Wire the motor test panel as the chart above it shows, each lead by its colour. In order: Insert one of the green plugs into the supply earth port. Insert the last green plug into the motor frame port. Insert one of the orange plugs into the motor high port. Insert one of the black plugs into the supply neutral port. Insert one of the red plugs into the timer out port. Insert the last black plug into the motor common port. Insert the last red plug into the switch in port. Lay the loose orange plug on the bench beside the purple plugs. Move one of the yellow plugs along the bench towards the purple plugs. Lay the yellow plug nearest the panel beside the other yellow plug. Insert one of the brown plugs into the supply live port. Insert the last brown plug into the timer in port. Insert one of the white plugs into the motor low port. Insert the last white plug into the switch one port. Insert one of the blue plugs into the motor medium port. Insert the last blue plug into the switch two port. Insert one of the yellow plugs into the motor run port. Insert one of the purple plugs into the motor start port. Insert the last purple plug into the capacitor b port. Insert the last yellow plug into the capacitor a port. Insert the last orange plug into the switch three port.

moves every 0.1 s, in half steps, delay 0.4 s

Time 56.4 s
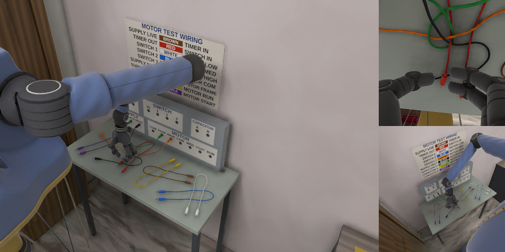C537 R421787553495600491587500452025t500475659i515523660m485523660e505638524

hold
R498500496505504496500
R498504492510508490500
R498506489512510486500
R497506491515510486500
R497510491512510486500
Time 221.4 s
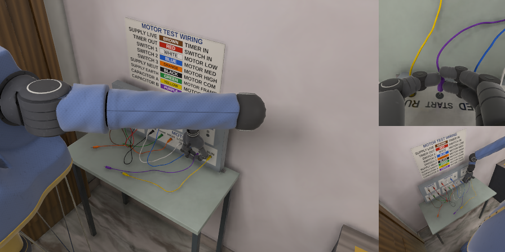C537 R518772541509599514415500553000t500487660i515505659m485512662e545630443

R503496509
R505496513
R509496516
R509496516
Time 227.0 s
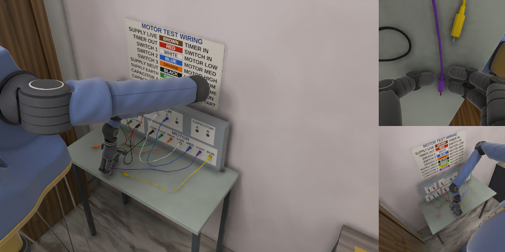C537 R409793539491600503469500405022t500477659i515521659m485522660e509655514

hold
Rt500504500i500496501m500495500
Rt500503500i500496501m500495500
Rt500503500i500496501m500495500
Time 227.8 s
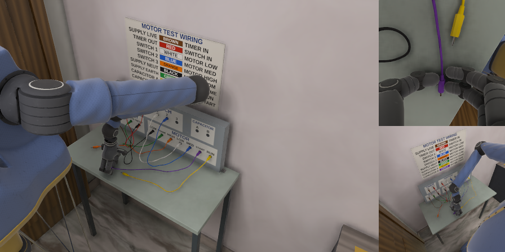C537 R409793539491600503469500405008t500484659i515514659m485514660e509655514

Ri500496501
Ri500496501
Ri500496501
Ri500496501
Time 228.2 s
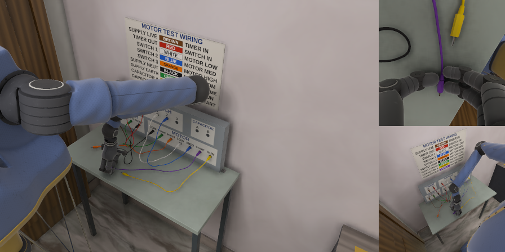C537 R409793538491600503469500405007t500483659i515510659m485515660e509655514

Rt500503499i500499500m500498499
Rt500509496i500496497m500493497
Rt500514492i500492494m500489494
Rt500515491i500490494m500487494
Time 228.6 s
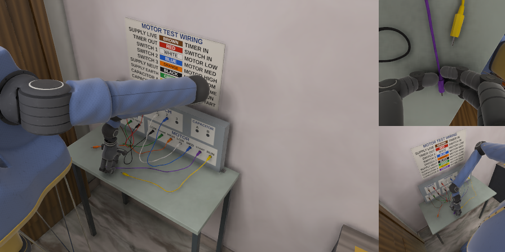C537 R409793538491600503469500405006t500482659i515505660m485515660e509655514

Rt500513493m500488494
R498492499t500509495i500493497m500490496
R498482499t500510495
R496470499
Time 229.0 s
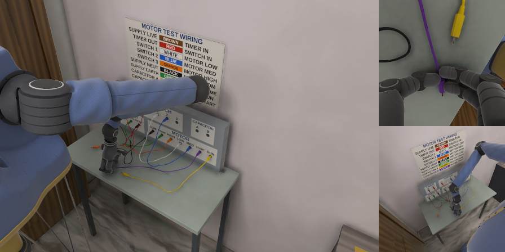C537 R409794539491600503469500405001t500486658i515504658m485514660e509655514

R496462499
R498462499
R498466499
R498478499
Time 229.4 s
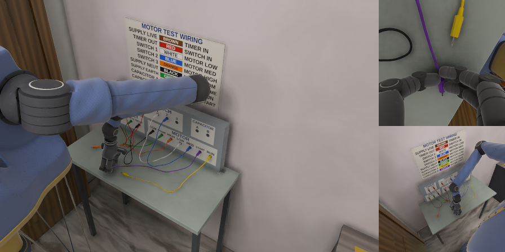C537 R409790539491599503469500405000t500486658i515504659m485514661e510653514

hold
hold
R503484499500504500500e508484496
R514466497500508500500t500513492i500490494m500487493
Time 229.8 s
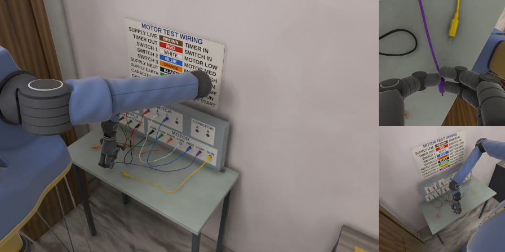C537 R409784539491599503469500405000t500486658i515504659m485514661e511649514

R525446495500514500500t500514492
R538430494498520499500
R550416491498526499500t500515491i500489494m500486493
R558408489500532500500t500517489i500487492m500484491e550428437
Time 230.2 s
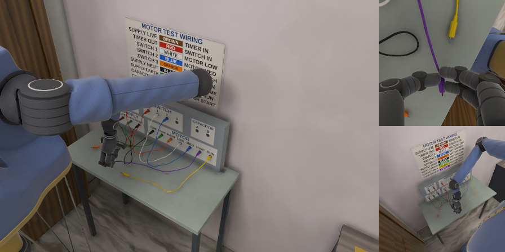C537 R411780538491599504466500406000t500486658i515504659m485514661e513646513

R571414485500540500500t500518488i500486491m500482490
R582426483498546499500t500519486i500485490m500481489
R594442479498552499500
R599456476498556499500t500519487e551464387
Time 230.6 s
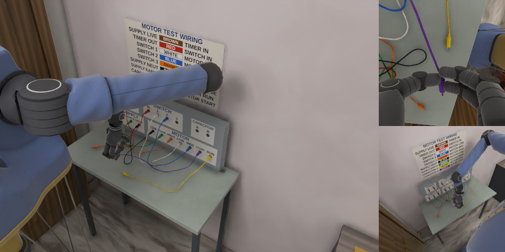C537 R422762537491599506448500415000t500487659i515504659m485514661e523632502

R603466473498560499500e548470383
R603470473498562499500
R606472473498562499500
R605470475499560497500
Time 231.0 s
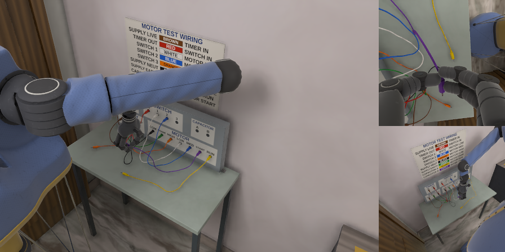C537 R443749533494599509419500441000t500487659i515503659m485514661e536622480

R605470475499560497500
R603472473498560499500
R606472476498562499500e509480402
R606472480501560498500e504482413
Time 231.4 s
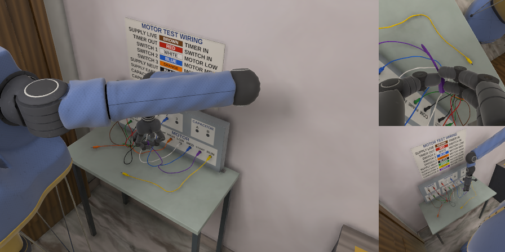C537 R467743528498599510401500485000t500487659i515503659m485514661e544618453

R606476490499556497500e503492425
R608480501499552497500e500500447
R603490519499542497500e500498476
R593498534498532499500e501496498
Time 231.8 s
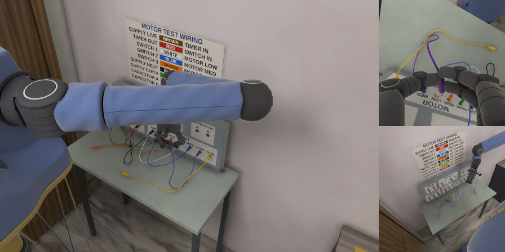C537 R492737523502599510405499532000t500487659i515503659m485514661e547615431

R571508541498520499500
R548518540499510497500
R528520534
R515514525
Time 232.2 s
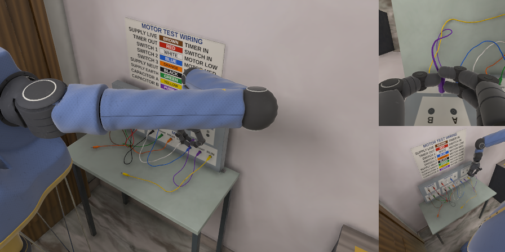C537 R515735526505600508421499561000t500487659i515503659m485514661e547614425

R505506511
R498500503501500498500t500517489i500488492m500484491
Rt500514491i500490494m500486493
hold
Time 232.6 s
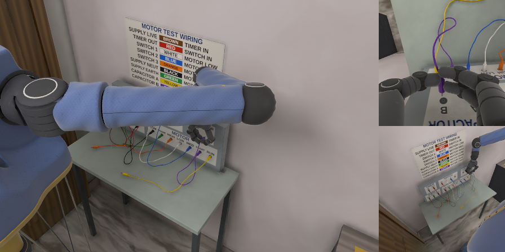C537 R523739534506600507424500565000t500487659i515503659m485514661e547615430

hold
hold
R499494504500498500500e501512496
R503494509503496499500e499508502
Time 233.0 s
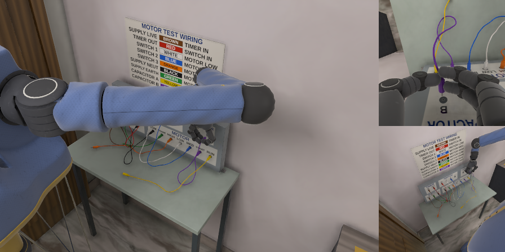C537 R524740535507599507424500565000t500487659i515503659m485514661e547615432

R505496511e500504500
R503498509500500500500
R503504507
R505504511
R505500511
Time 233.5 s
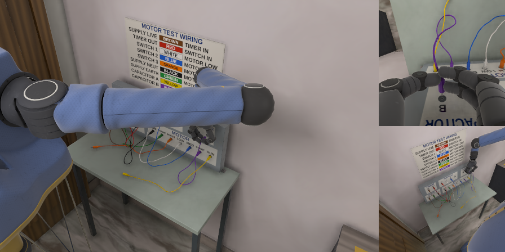C537 R525740536507599509423500564000t500487659i515503659m485514661e546616432

R505496511
R507496512t500517489i500488492m500484491
R507496515t500518487i500487491m500483490
R508496517t500520486i500485490m500481489
